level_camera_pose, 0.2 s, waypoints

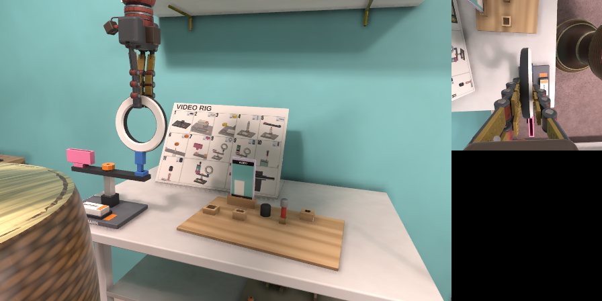R -202 45 733, -1 100 -1, -32 -1 -95, 17. Camera 1142, 1 22 98, 100 -3 0
R449511433499600499468499405017

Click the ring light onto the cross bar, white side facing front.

R449516433499600499468499405008
